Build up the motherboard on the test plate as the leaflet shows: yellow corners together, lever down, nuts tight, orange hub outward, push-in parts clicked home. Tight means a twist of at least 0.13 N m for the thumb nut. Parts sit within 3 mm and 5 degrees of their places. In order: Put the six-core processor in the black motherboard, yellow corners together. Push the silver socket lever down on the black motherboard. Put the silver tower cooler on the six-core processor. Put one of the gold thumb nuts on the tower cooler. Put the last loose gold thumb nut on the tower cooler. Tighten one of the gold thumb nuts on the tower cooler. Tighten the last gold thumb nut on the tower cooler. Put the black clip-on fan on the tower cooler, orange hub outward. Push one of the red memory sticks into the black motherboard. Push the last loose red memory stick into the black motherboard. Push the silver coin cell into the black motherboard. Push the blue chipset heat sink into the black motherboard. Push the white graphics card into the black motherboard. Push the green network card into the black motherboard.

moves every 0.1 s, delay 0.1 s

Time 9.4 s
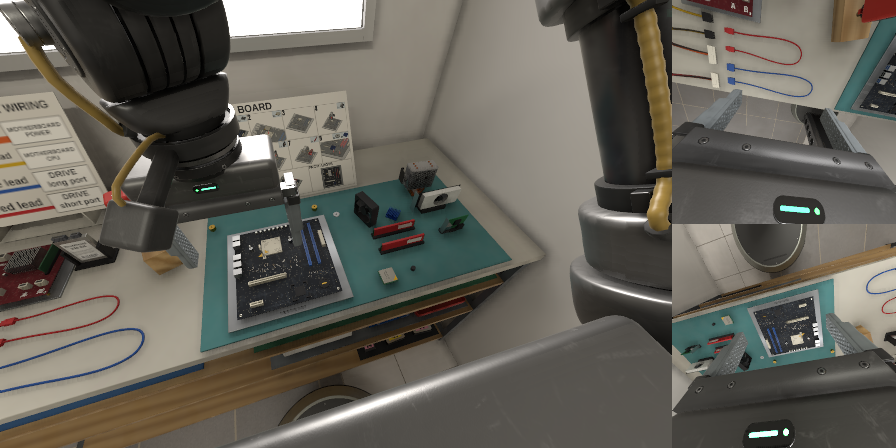C550 R472561292500600500405500468110e530483316 L359572289500600500595500532110e367491227 E482550

hold
hold
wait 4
L499499499
L498499497501500500500
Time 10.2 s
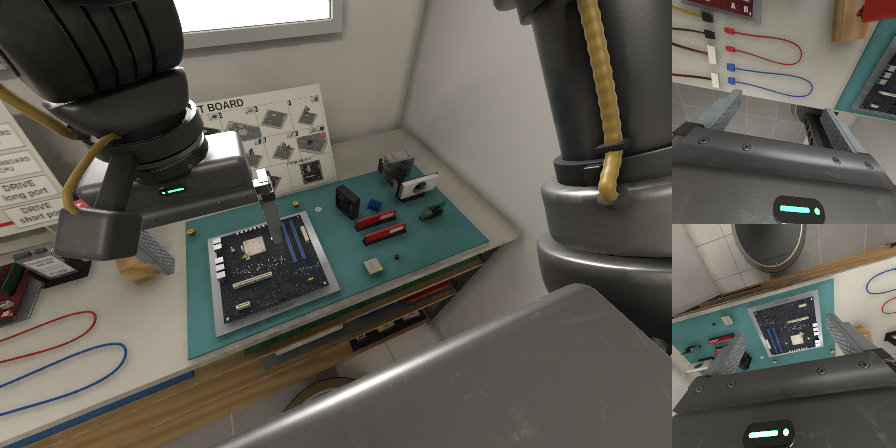C550 R470560291500600500406500465110e528483317 L357572284500600500594500535110e367491222 E480551

L496498495502499499500
L494498493503499499500
L493497491503499499500e498501484
L492498489504499499500e499501480
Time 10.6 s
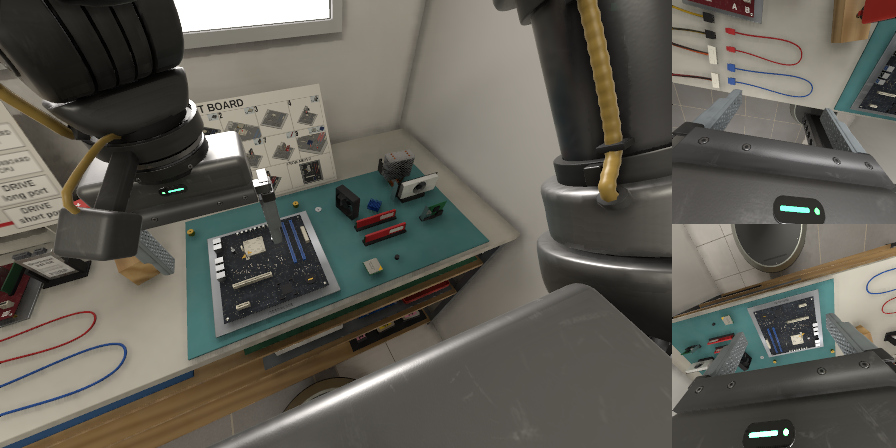C550 R470560291500600500406500465110e527483317 L355572282501600503593498536110e366492217 E480551

L491497488505499498500e498503477
L491498486506500497500e496507474
L490499485506500497500e495508472
L491501484507500497500e495511470
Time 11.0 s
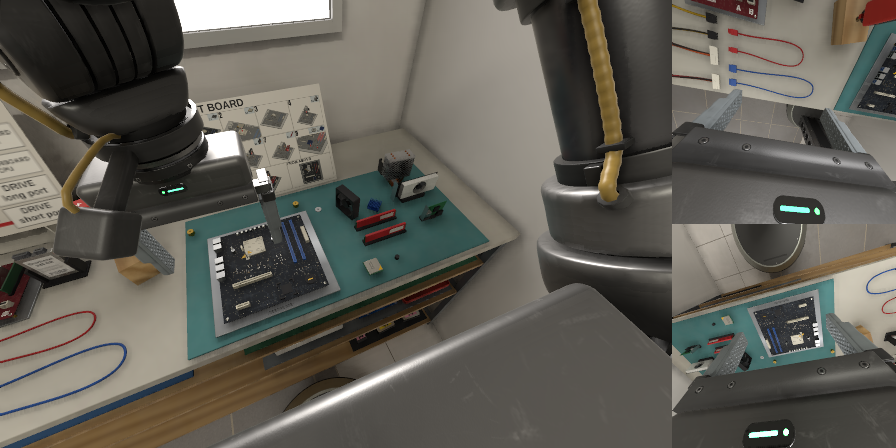C550 R470560291500600500406500465110e527483317 L352570276504599510593493537110e365494207 E480551

L491502485508500496500e494514468
L493504485509501495500e494517467
L494506487509501495500e494520468
L497508489510502495500e493524468
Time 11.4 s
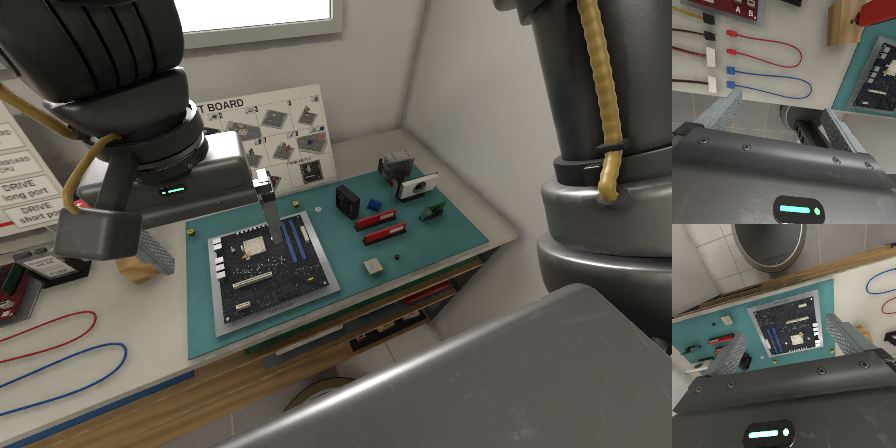C550 R470561291500600500406500465110e528483317 L348572270510597521592483535110e362501194 E480551

L499510491511503495500e493528469
L502512495512504494500e492531472
L505514499512506493500e491535477
L509515503513507493500e491537480
